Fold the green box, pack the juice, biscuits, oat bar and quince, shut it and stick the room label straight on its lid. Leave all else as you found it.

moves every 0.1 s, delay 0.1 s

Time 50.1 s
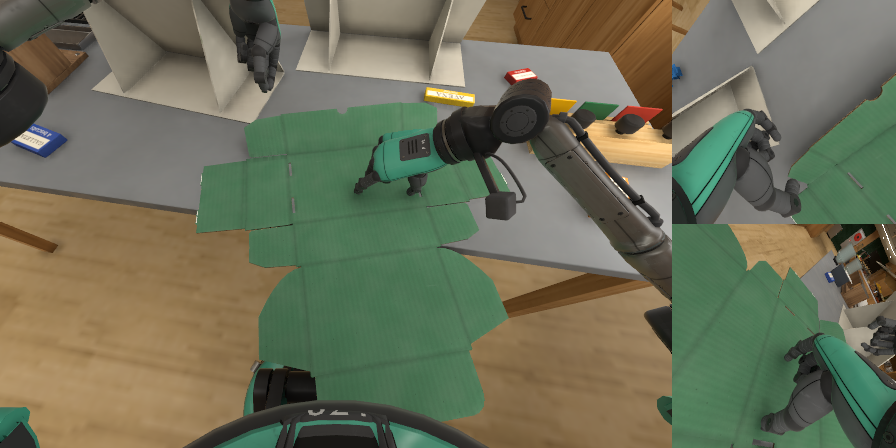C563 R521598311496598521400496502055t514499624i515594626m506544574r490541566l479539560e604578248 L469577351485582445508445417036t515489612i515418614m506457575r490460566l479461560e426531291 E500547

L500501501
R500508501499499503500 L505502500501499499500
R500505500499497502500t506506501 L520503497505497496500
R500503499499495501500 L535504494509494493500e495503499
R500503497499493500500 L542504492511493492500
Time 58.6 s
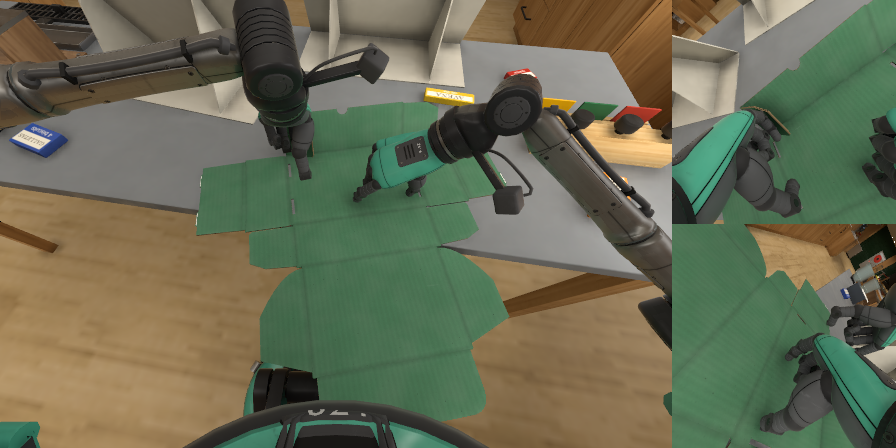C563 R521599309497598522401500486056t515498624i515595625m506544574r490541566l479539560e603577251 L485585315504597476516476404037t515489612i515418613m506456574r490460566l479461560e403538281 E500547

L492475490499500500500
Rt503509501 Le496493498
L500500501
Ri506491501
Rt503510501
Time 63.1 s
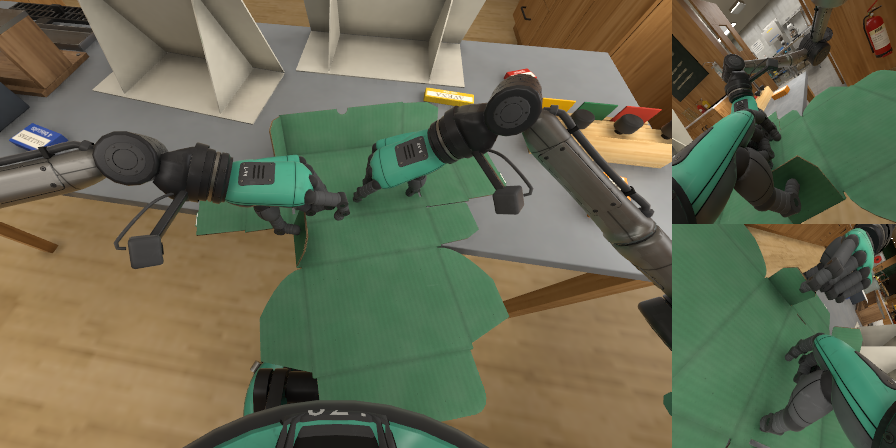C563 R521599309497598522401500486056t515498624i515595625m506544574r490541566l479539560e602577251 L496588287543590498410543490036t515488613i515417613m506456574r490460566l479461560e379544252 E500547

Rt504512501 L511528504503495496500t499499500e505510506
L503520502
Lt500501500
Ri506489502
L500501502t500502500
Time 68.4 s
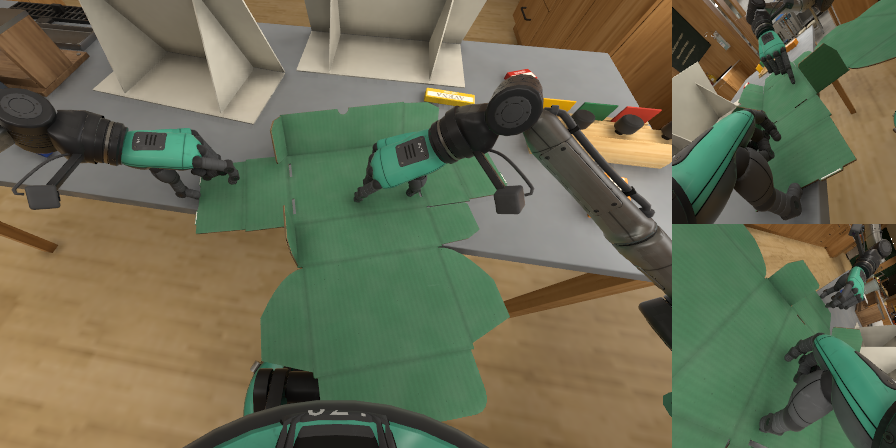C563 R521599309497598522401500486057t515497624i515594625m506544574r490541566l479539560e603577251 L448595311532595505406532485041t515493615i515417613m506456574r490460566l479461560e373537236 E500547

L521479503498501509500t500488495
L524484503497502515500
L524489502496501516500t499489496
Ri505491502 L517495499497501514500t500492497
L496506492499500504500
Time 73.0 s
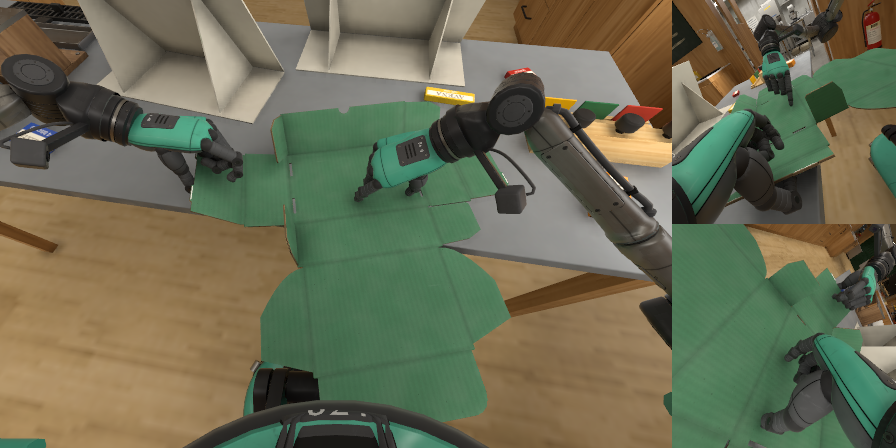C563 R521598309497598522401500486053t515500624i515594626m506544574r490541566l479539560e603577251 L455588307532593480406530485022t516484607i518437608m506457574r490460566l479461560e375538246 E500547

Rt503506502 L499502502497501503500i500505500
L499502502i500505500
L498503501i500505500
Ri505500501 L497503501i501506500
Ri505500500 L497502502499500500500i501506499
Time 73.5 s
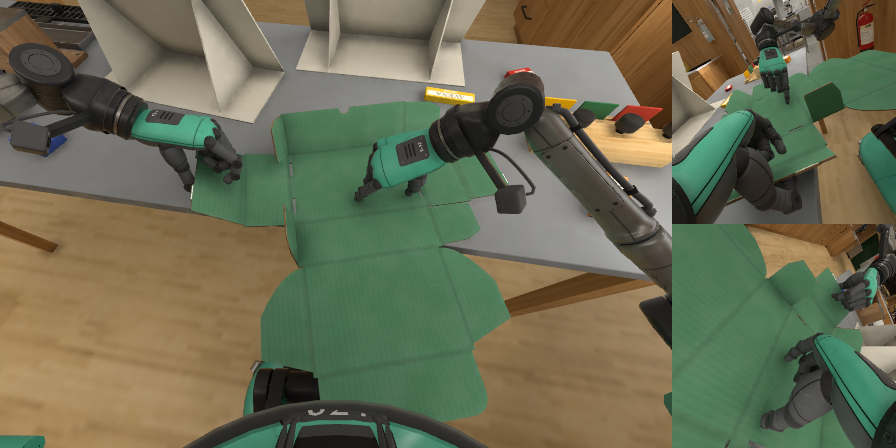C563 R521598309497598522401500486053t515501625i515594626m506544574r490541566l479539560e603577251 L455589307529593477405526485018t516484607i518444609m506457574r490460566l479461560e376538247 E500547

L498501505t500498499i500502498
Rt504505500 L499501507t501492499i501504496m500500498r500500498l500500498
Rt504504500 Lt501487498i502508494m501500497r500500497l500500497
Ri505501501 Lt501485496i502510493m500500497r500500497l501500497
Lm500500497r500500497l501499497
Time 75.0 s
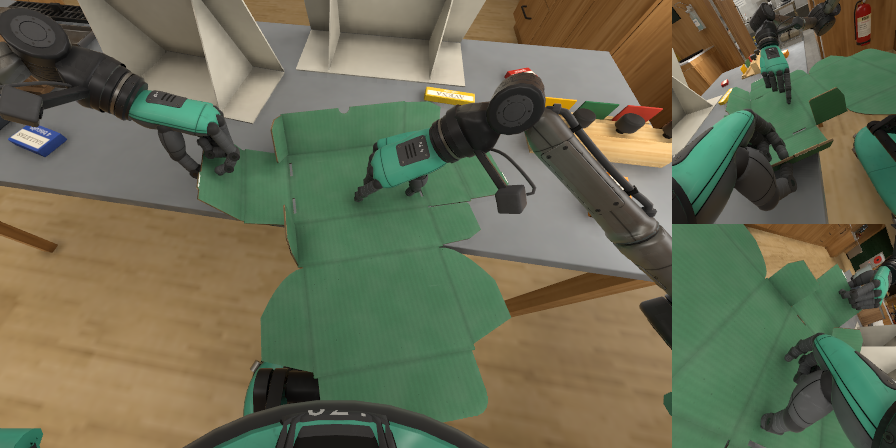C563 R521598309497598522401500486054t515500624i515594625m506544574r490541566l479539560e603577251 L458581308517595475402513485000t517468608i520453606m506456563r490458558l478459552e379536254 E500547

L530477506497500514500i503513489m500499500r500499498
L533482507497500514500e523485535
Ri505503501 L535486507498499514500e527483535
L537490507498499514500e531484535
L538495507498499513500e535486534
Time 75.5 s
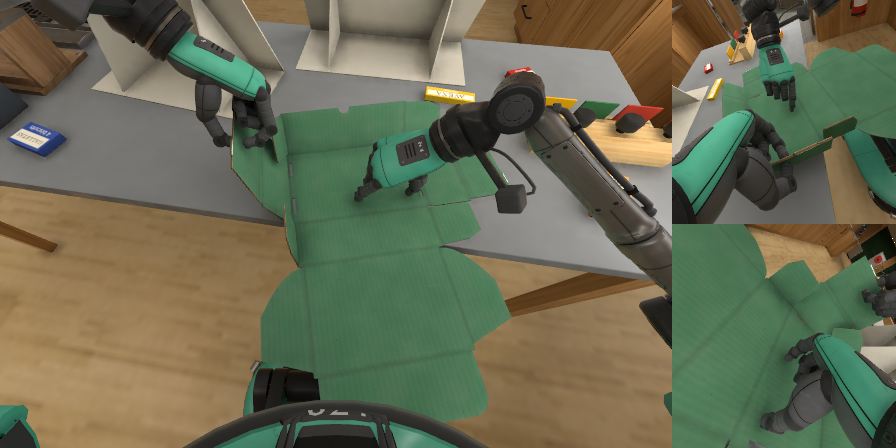C563 R521598309497598522401500486053t515500624i515594626m506544574r490541566l479539560e603577251 L471572310494596471402490485000t517468608i520454606m506455563r490456557l478458551e388530267 E500547

Ri505503500 L531498506498499510500
Ri505504499 L517499504
hold
Ri505504499
hold
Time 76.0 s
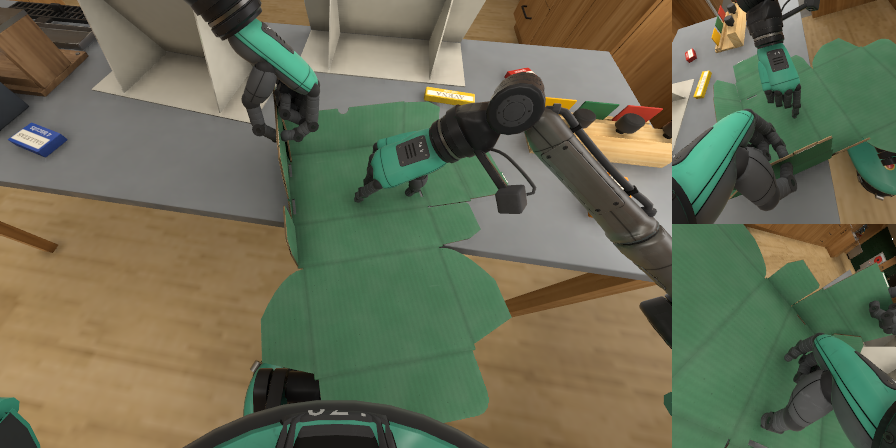C563 R521598309497598522401500486053t515500624i515594626m506544574r490541566l479539560e603577251 L481570312480593469404475486000t517468608i520454606m506455563r490456557l478458551e399526278 E500547

hold
Lt501494496i502507494r500501500
L501498503t500499500i500501500r500500501
Lt500501500i500499500r500500499
Rt503501501 L500497502t500502499i500498501r500500499
L497491502t501502498i500497501
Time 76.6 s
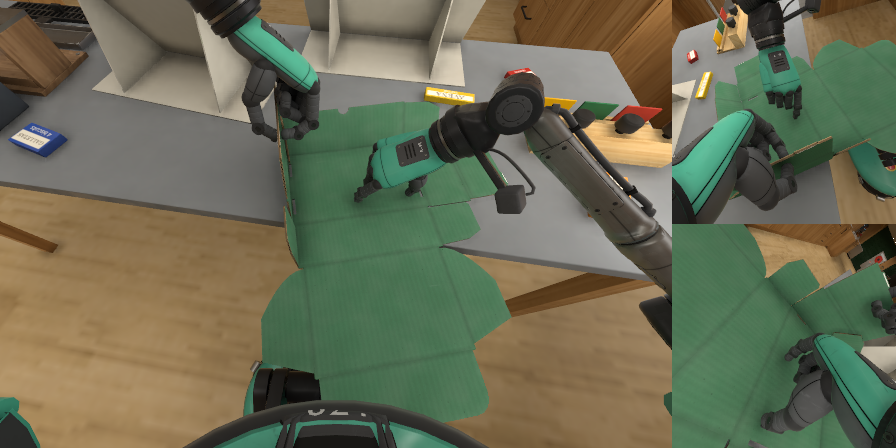C563 R521598309497598522401500486053t515501625i515595625m506544574r490541566l479539560e603577251 L482570312481593469404475486002t517471610i520453606m506455563r490455557l478458551e399526278 E500547

L493483501t501502498i500497501
R501518500 L486479501501500497500t500507498i498488501m500501504r500501502l500501501
Rt503500500 L478479500502500495500t499512499i497481501m500502507r500504504l501502505
L466486500504500490500t497516500i497478500m500502507r500502504l500501504
Rt503499500 L457493500506500485500t497515509i497480502m500500506r500502506l500501503e462508459
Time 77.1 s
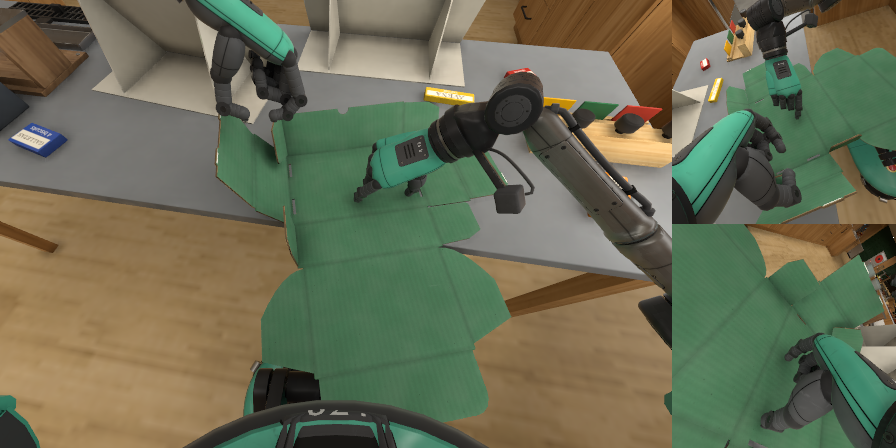C563 R521598309497598522401500486053t515501625i515595625m506544574r490541566l479539560e602577251 L473560311488595473403484484023t516483608i517434608m506457569r490458560l479460555e391525271 E500547

Rt503499500i504504500 L452499500506500482500t499508509i498486503m500500504r500501505l500500502
Rt503499500 L451499500507500482500t500502505m500500503r500502503
Rt503499500 L452500500507500482500t499497498r500500502l500500502
Rt503498500i504505500 L455500500506500484500t500496495m500500501r500500501
L471501501504500490500l500500502
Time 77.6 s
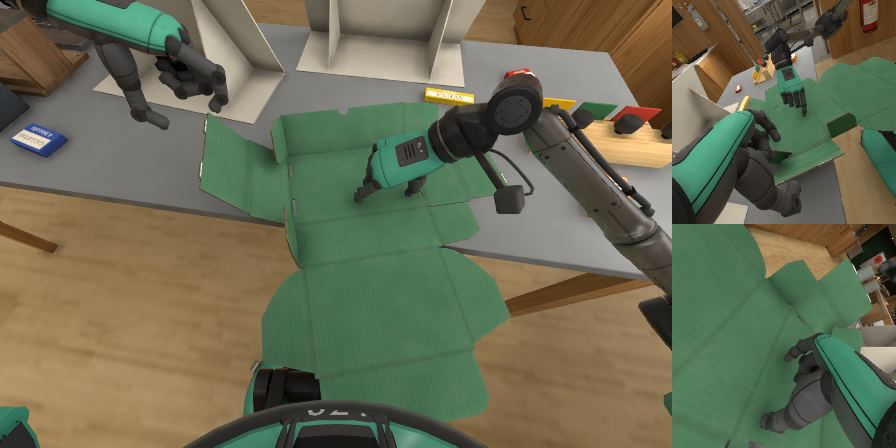C563 R521598309497598522401500486054t515500625i515594625m506544574r490541566l479539560e603577251 L452559311517597484402514485036t515489614i515420611m506457574r490460565l478460558e377530251 E500547

L489501502501500496500t501498497
Ri504506500 Lt500499498
Rt503498499
Rt503497499i504506499
hold
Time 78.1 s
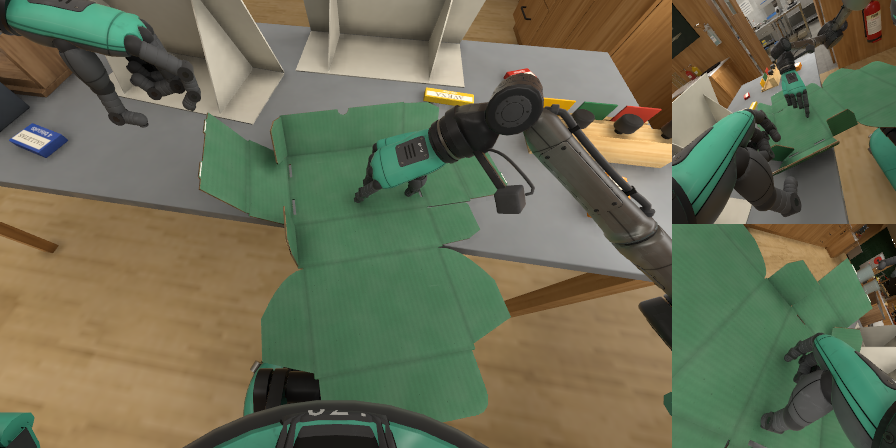C563 R521598309496598522401500486053t515500624i515594626m506544574r490541566l479539560e602577251 L447559311523596486403521485033t515487610i515420611m506457574r490460566l478460559e374532245 E500547

Ri504506499 Lt500501501i500499501m500500501
Rt503496500 Lt502504507i500493508m499499512r500501505l501501502
Rt503497500 Lt503512512i502484513m498488532r499500524l502503515
Ri504507499 Lt499520512i503479511m498460546r497474550l499490539
Lt498519507i505485505m498441537r496446550l494457546
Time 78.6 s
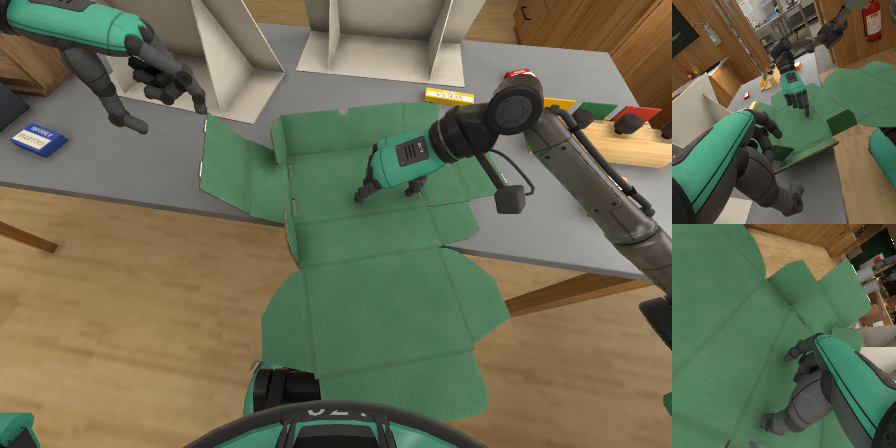C563 R521598309496598522401500486054t515500624i515594626m506544574r490541566l479539560e603577251 L447559311523596486403521485061t517499622i517402624m504444608r489459594l480463578e375532245 E500547

Rt503497501 Lt499512502i504495501m500457518r498436528l492436526
Lt500505499i503498499m500477501l494448503
Rt503498501 Lt500502499m500490499r501481497l499478495
Rt503497500 Ll500493497
hold
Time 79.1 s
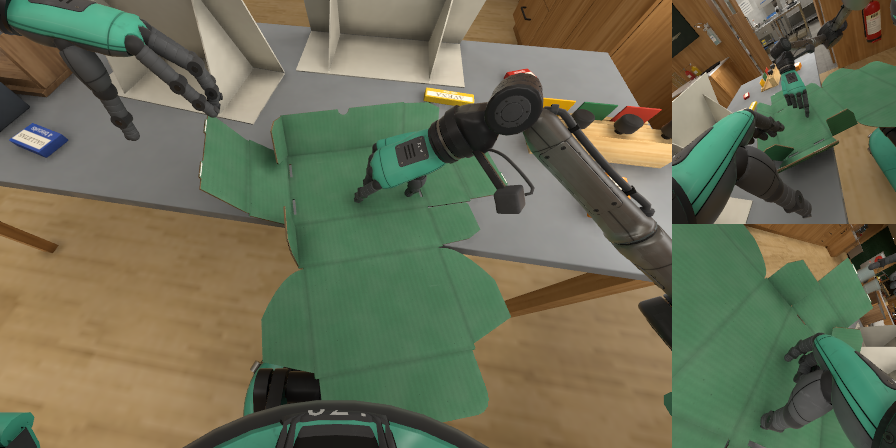C563 R521598309497598522401500486053t515500625i515594626m506544574r490541566l479539560e602577251 L448559311523596486403521485096t515511623i521398625m504395625r488394622l472400604e375532245 E500547

Ri504508498 Lt500501500l500497498
Rt503496499 Ll500497499
Ri503508499
Rt503496499 Ll500500501
R503514500t502499500i501498498 L503501502t500497501i500501500m500503500r500504500
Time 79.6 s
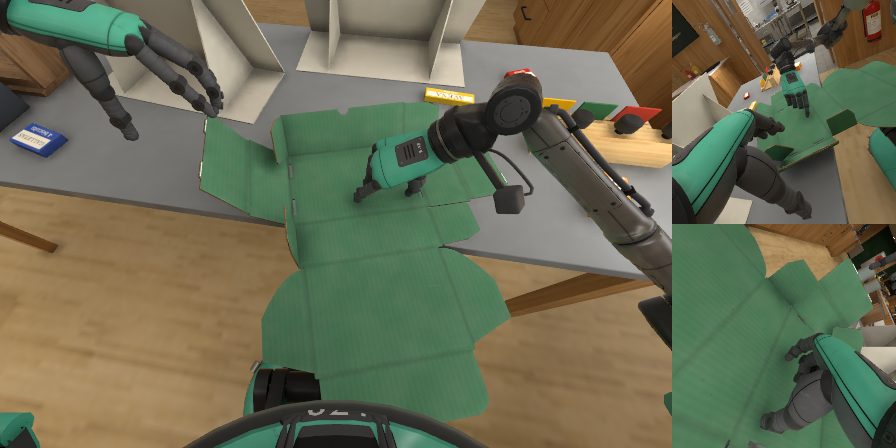C563 R521598309497598522401500486054t515500625i515595625m506544574r490541566l479539560e602577251 L447559311523596486403521485096t515512623i521398625m504394625r488393621l472395602e375532245 E500547

R509492501t501504499i500490490 L517503501497500501500t500492501i500506500m500508500r500509500l500506503
R516467504498501498500t501508494i500487489 L534504500495501501500t500489501i500508499m500512500r500513500l500509504
R520447511497507498500t500510488i500492493 L544504498494501502500t500488500i500507499m500512500r500513500l500510504
R520449515495513497500t500504493i500498497 L545503496495501502500t500494500i500501499m500501500r500505500l500502501e513497527
R517466522492521495500t500502494 L544504495495501502500t500491501i500503501m500503500r500505500l500501500e513496525
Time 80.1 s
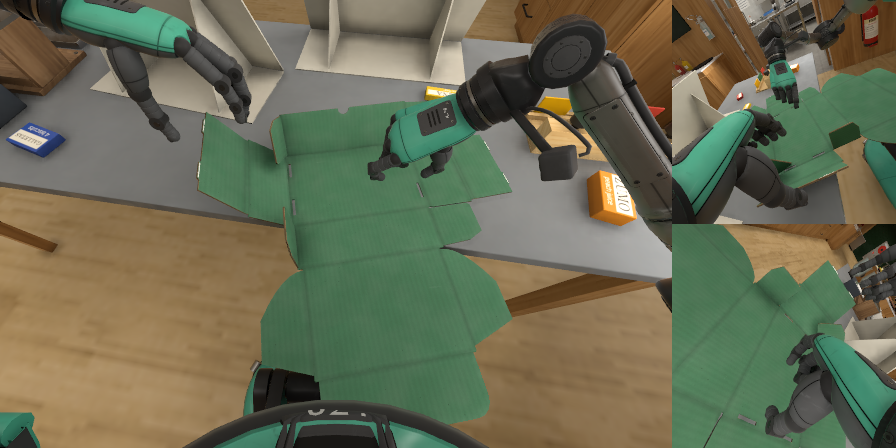C563 R528582311503599517400504495038t515510615i515583615m506544574r490541566l479539560e604570256 L463560309520596478403517485076t515498624i521408625m504407625r488409621l473411609e379531253 E500547

R514484527490526494500 L543504497495501501500t500497500i500502500m500503500e516497527
R511495529489529493500t499502497 L544505497494500501500t500497500i500504500m500505500
R510500529489529493500 L544505497494500501500m500504500
R510500529490529493500 L544505496495501502500t500490500i500504500m500503500
R511501529490529493500 L543505496495501502500t499500500i500501500m500501500
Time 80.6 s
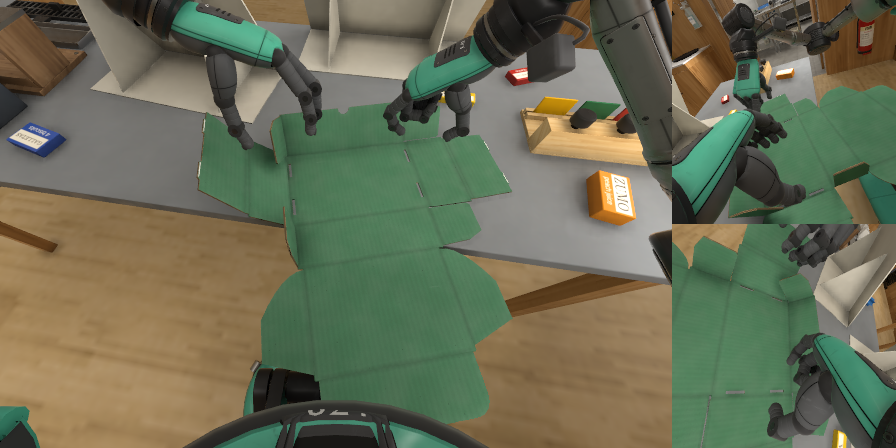C563 R534578323516599495408516536036t515512612i515582614m506544574r490541566l479539560e600566265 L483562307517594469402513484068t515494625i521412626m504411625r488412621l473410608e386531265 E500547

R511502529490529492500 L543506497495500501500t500502500l500502501e526497526
R511502529490529492500 L541508497495500501500
R511501529490529493500 L532518497496500501500l500501501
R511501529490529493500 L521530498l500498500
R511502529490528493500 L511539499499500500500
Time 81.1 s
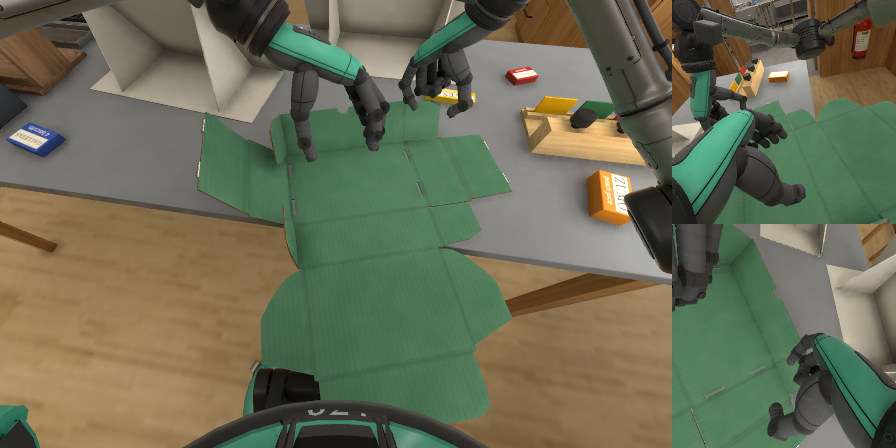C563 R541578339517592464444539573036t515512612i515582614m506544574r490541566l479539560e590559276 L503569305513591461402508485067t515494625i521412626m504412625r488412621l473411609e400532279 E500547

R511502529490528492500 L507541499e506515503
R512502529491529492500 L504543499e505515502
R512501527492527493500 L501540500500500500500e503515500
R508502516494517496500 L499527500
R503500507498507498500 L499510500
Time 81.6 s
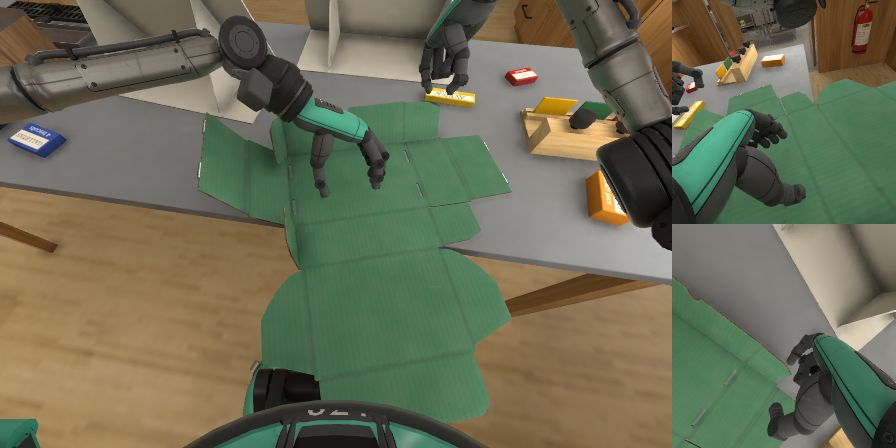C563 R546578351507583445484555582036t515512612i515582614m506544574r490541566l479539560e581551284 L505588305513591460401508485067t515494625i521412626m504412625r488412621l473409609e403539280 E500547

hold
R500500499
hold
hold
hold
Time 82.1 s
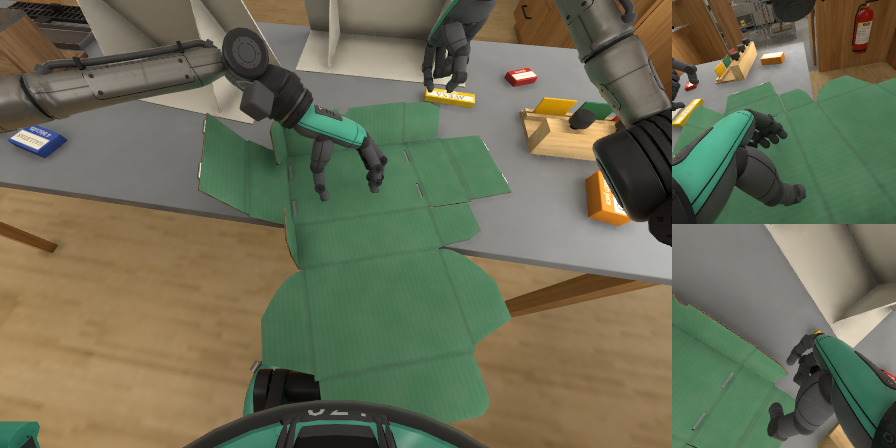C563 R546578351506583444487556582036t515512612i515582614m506544574r490541566l479539560e579550285 L505589305513591460401508485067t515494625i521412626m504412625r488412621l473409609e403540279 E500547

hold
L500499499
L500498498
hold
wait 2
L499511499
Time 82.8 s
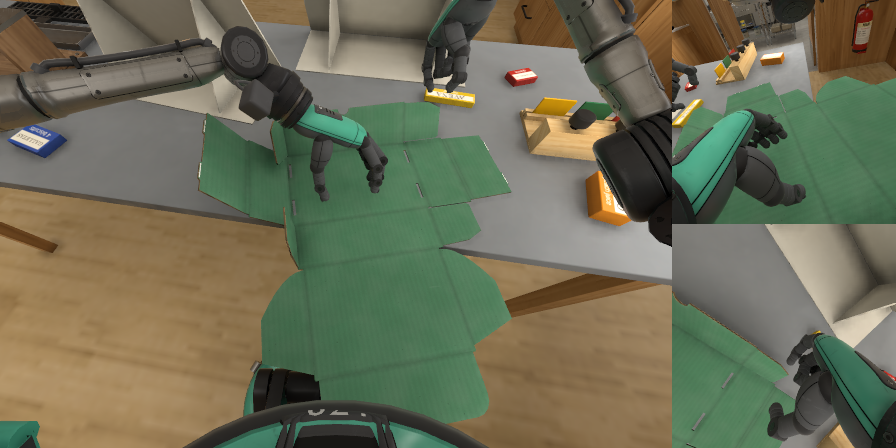C563 R546579351506583444487556582036t515512612i515582614m506544574r490541566l479539560e579550285 L505589304513591460401508485067t515494625i521412626m504412625r488412621l473409609e402540279 E500547

L499521497
L499522497
L500515499
L500507500
hold
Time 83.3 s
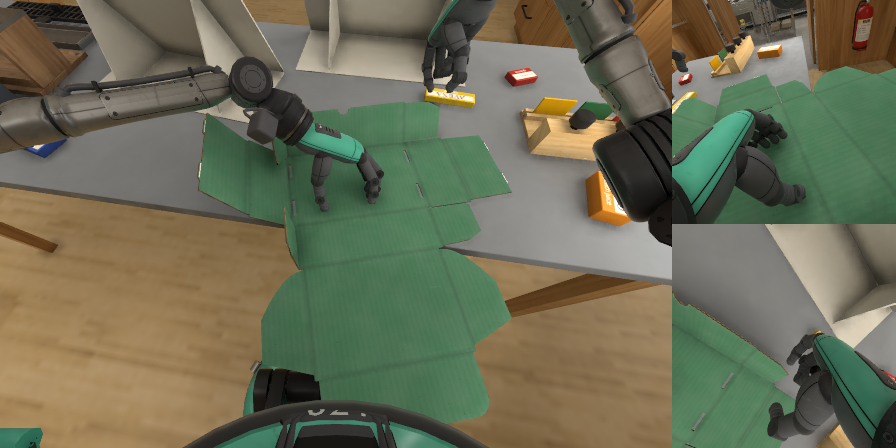C563 R546579351506583444487556582036t515512612i515582614m506544574r490541566l479539560e579550285 L505596304514591460402508485067t516494625i521412626m504412625r488412621l473409609e403544279 E500547

hold
L500502499t499500500r499499500
L500505499
L500508499r499499501
L499510499
L499513498
hold
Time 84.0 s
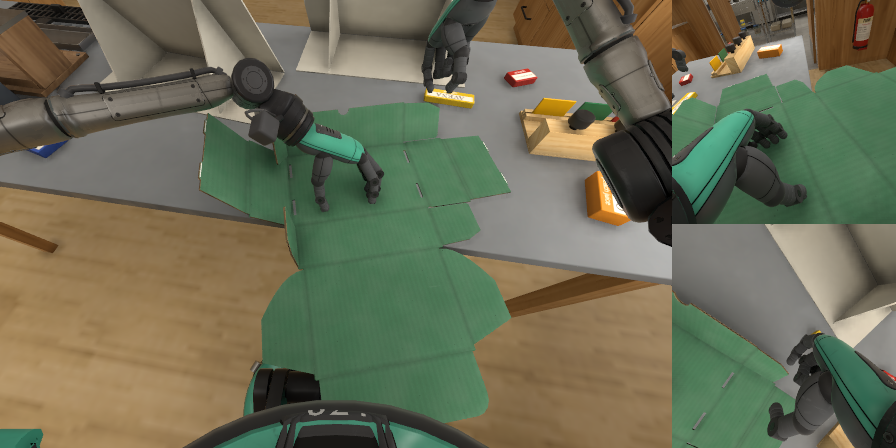C563 R546579351506583444487556582036t515512612i515582614m506544574r490541566l479539560e579550286 L505597305514591461402508485067t517495625i521412626m504412625r489412621l473409609e403544279 E500547

Lt497500500
Lt496500500
Lr497499501
R500502502 Lt495500500r497498501
R499516503501499499500 L499515498r496498501
R500530501502499499500 L499516498t494500500
R505527489
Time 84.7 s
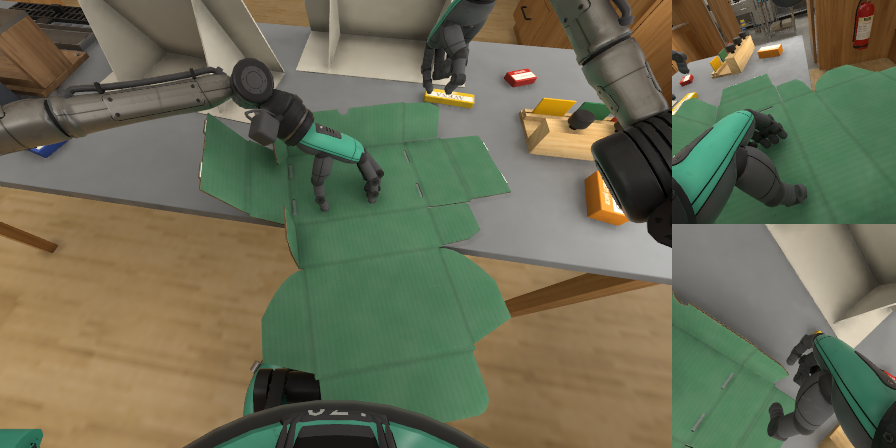C563 R546583352508583445486555582036t515512612i515582614m506544574r490541566l479539560e580553285 L505597305514591462402508485068t517495624i521412626m504412625r489412622l473409609e403544280 E500547

R510514476501500499500
R511502466e535510479 Lt493499499r495498501
R508498462500500500500e539499478
R501497461502500501500e537496477 Lt492499500
R493500461505500501500e530502476 L499516498t492499500r495497501
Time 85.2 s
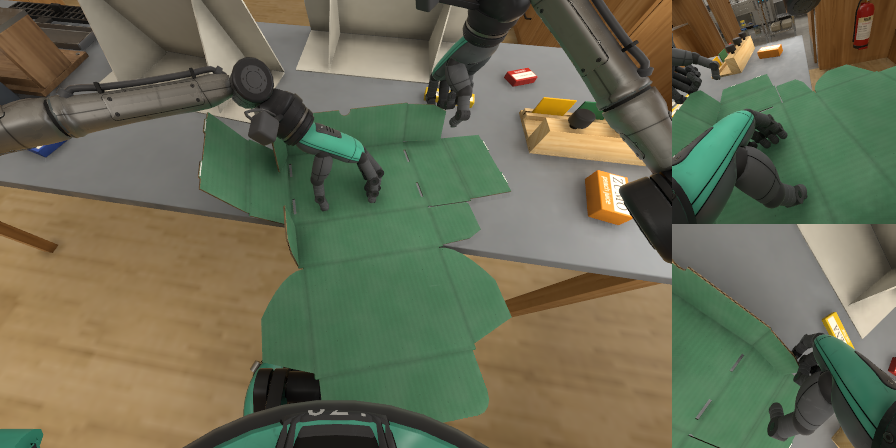C563 R549587337509585448487553584037t515512612i515583614m506544574r490541566l479539560e596557274 L505597305514591462402509485068t517495624i521412626m504412625r489412621l473409609e403544280 E500547

R484503463509500502500e524508476
R477504468513500503500i500498499 Lt492499500r495497501
R471504476515500503500 Lt491499500
R466504486514500503500 Lt491498500r494497501
R464504502511500502500
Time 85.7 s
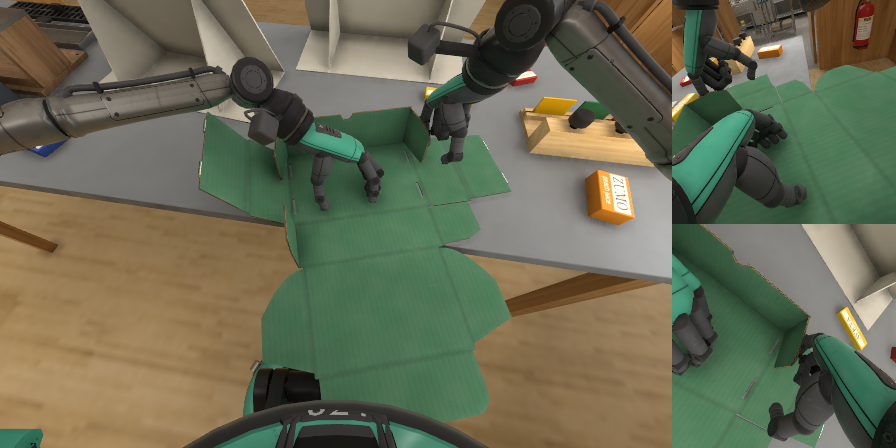C563 R539588321505595468486533593036t514512612i515582613m506544574r490541566l479539560e604561265 L505596305514591462402509485068t516495624i521412626m504412625r488412622l473409609e403544280 E500547

R465504515507499502500 Lt491498500
R470507522i501499501 Lr495496500
R477509522i501500501
R489508516500500500500
R499503507
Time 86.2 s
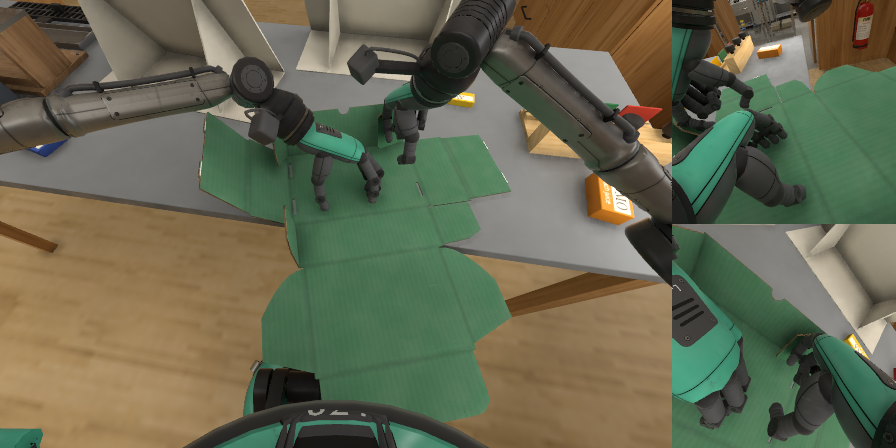C563 R524591328504597476484524596035t514512612i515581614m506544574r490541566l479539560e594565272 L505596304513591462401508485067t516495625i521412626m504412625r487411621l473409609e403544280 E500547

R511492493 Lr496497501
R519480482 Lt491498499
R523467480i499501500
R522460484 Lt490498499
R514471492 Lr496497502
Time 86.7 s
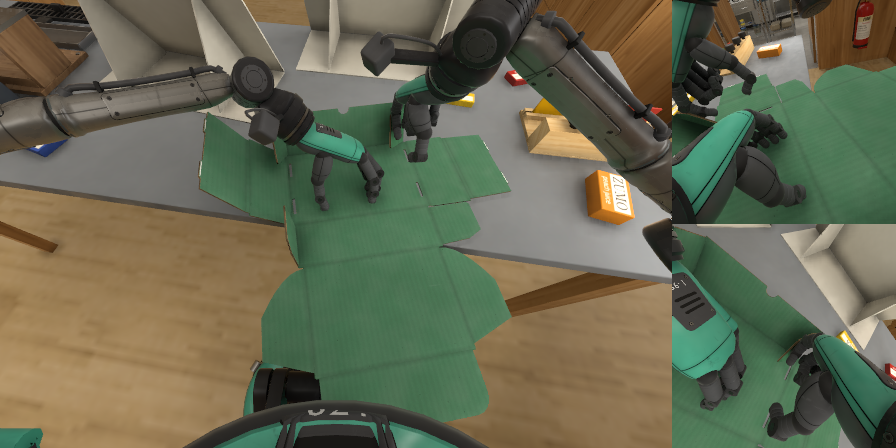C563 R531581322503597477485523596036t514512612i515582614m506544574r490541566l479539560e601560268 L505596304513591462401508485067t516495624i521412626m504412625r487411621l473409609e403544280 E500547

Lt490498500
Lr497497502
hold
hold
hold
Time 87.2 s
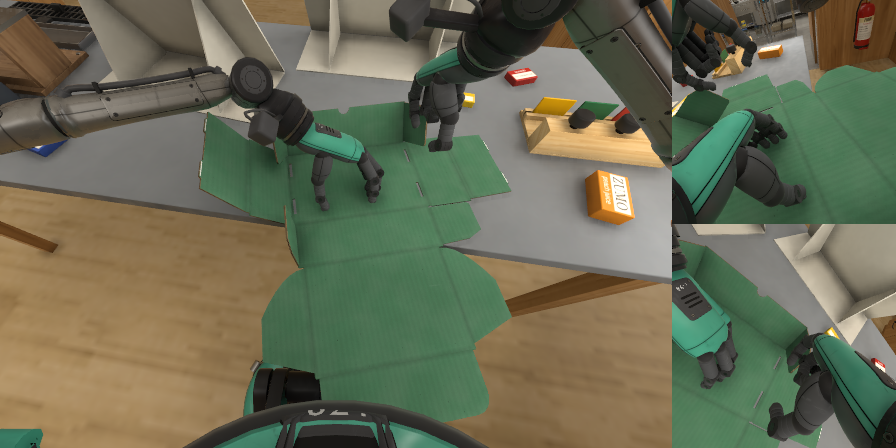C563 R533576320504597477485524596036t514512612i515582614m506544574r490541566l479539560e602559268 L505596305514591462402509485067t516495625i521412626m504412625r487412622l473409609e403544280 E500547

R501501503 Lr497496500
R501502505 Lt489498499
hold
hold
hold
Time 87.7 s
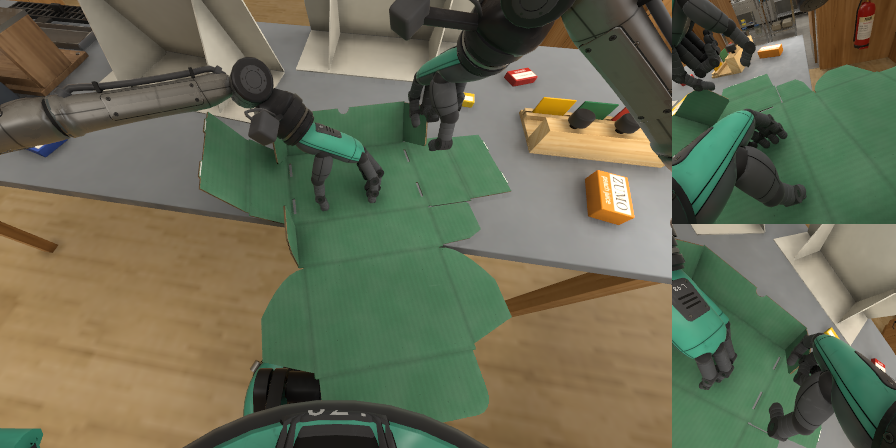C563 R533576321504597476485524596036t514512612i515582614m506544574r490541566l479539560e601559268 L505596305514591462402508484067t516495624i521412626m504412625r488411621l473409609e403544280 E500547

R507501497505489504500e519497481
R515501491511477509500e537495460
R520501487514471511500 Lt488498499
R520502486513470512500 Lr496497501
R519501488513470512500 Lt488498499
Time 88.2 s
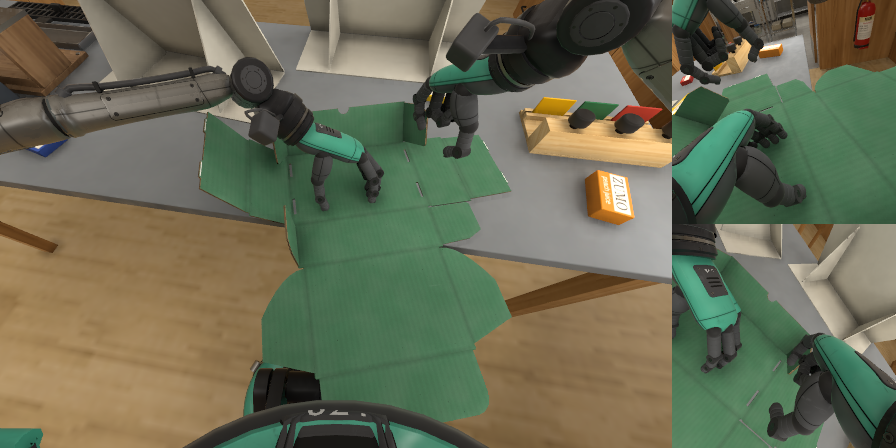C563 R538576317498600491454507589036t514512612i515582614m506544574r490541566l479539560e616556250 L505596305514591462402508484067t516495624i521412626m504412625r488411621l473409609e403544280 E500547

R519501488513470512500
R519502488513471511500
R519505488512471511500
R519511489511471509500
R520518489509470506500 Lt488498499
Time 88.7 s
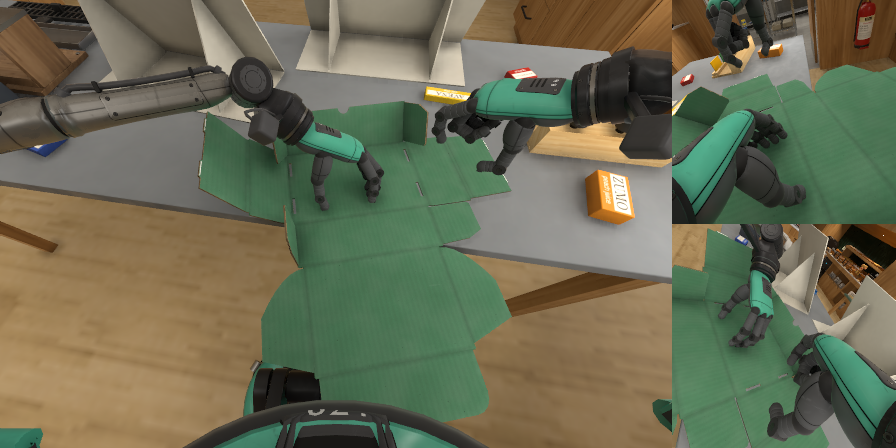C563 R547577310479597507418478552036t514512612i515582614m506544574r490541566l479539560e627536228 L505596305514591462402508484067t515495624i521412626m504412625r487411621l473409609e403544280 E500547

R521533487505469500500 Lr497497501
R520548485500469495500
R514541488498478494500
R506520495
R502504500499498498500
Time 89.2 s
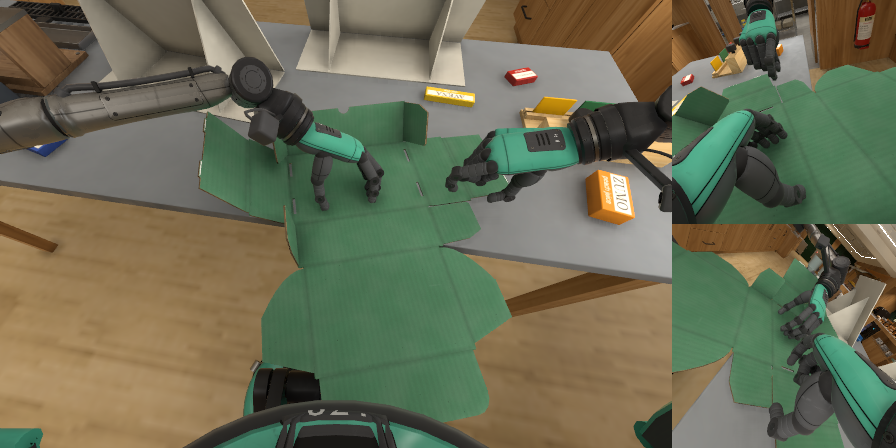C563 R555593303479598503403478509036t514512612i515582614m506544574r490541566l479539560e626545229 L505596304514591462402508484068t515495624i521412626m504412625r487412621l473409609e402544279 E500547

R500501501
R500502502
R501507501
R501513500 Lt487497499
R501517499
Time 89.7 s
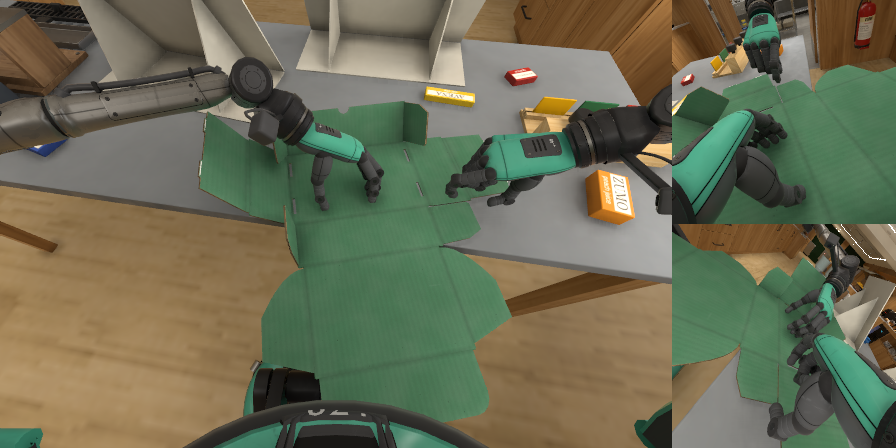C563 R556595302480598502403479509036t514512612i515582614m506544574r490541566l479539560e626545229 L505596304514591462402508484067t515495624i521412626m504412625r487411622l473409609e403544280 E500547

R501517500e501498498
R501512500e500497501
Re500498500
hold
hold
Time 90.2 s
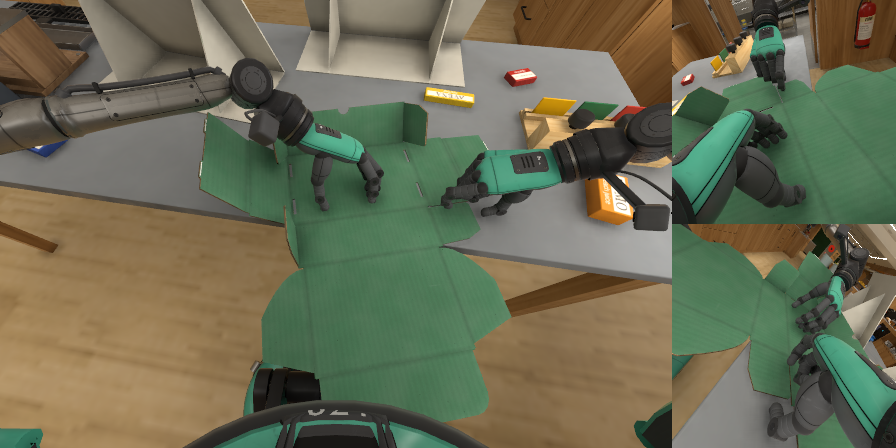C563 R556600301480598502403479509036t514512612i515582614m506544574r490541566l479539560e626545229 L505597305514591462402508484067t515495624i521412626m504412625r487411622l473409609e403544280 E500547

Rt501499500
hold
R501502502
hold
R501503502t500499501
hold
R500502502
hold
Rt501499501 Lr498498501
hold
Rt501498501
Lt488498500
R497503502
R493503501
R490503500 Lt490501499r498498501
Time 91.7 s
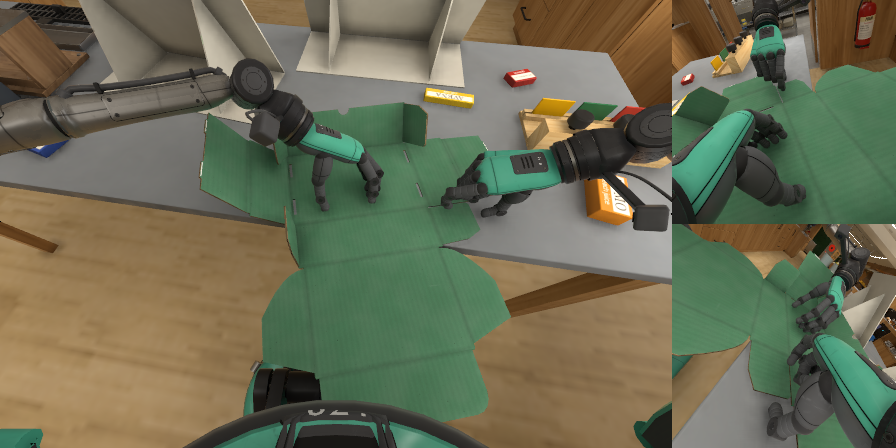C562 R555600302480598502402480509037t515511613i515582614m506544574r490541566l479539560e626546229 L505597305513591462402508484067t515494625i521412626m504412625r488411622l473409609e403544280 E500547

R489503500499500501500 Lt497496500i500502500m500502500r499499500
R491503501 Lt499489500i500506500m500503500
R494503501 Lt500483499i500509500m500505500r499500500
R496501501 Lt499486499i500505500m500503500
R497498500t500501500 Lt498490499i500499500m500500499
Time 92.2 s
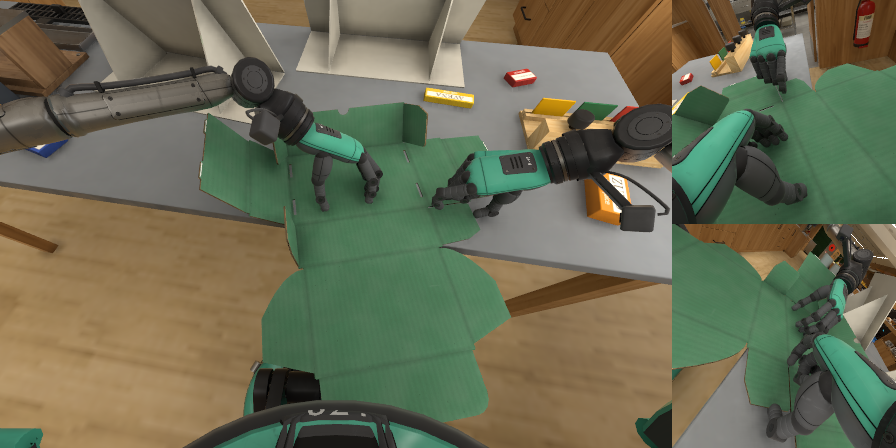C563 R552600301480598502402480509038t515509613i515582614m506544574r490541566l479539560e625548230 L504597305513592462401507485060t518493625i521420626m504415625r489410621l473409609e403544280 E500547

R497495500 Lt497493500i500496500m500498500
R497492501500500500500t500503499 L501516497t497495500i500496500
R494487500499500495500t501504499 Lt497496500i500497500m500498500
R490482500498500490500 Lt497497500i500497500
R484480499498500486500t501505498 Lt497497500
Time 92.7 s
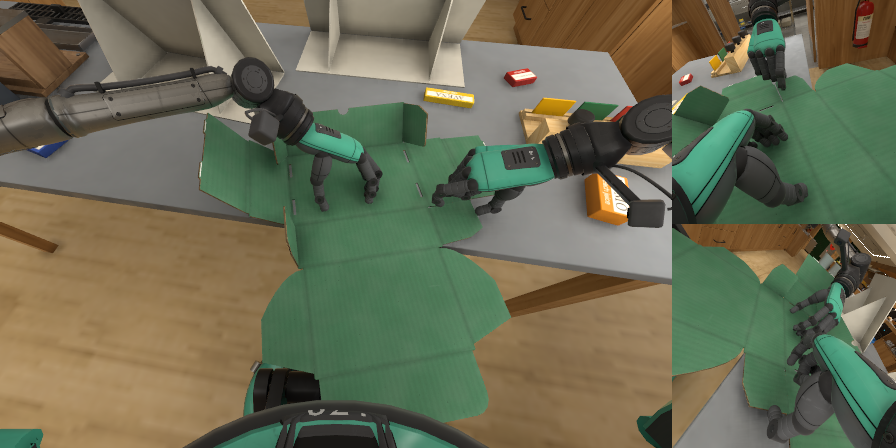C563 R551597301483598502402483509039t514509614i515582614m506544574r490541566l479539560e625547230 L505597305513592462401508485064t518494624i521416626m504414625r490411621l473409609e403544280 E500547

R480481498498500484500 L500517497t497497500m500499500
R485486499499500489500t501505498 Lt497498501i500499500
R496492501499501497500t502505498
R511500502500500508500 L499517496
R522505504501500515500t500501500
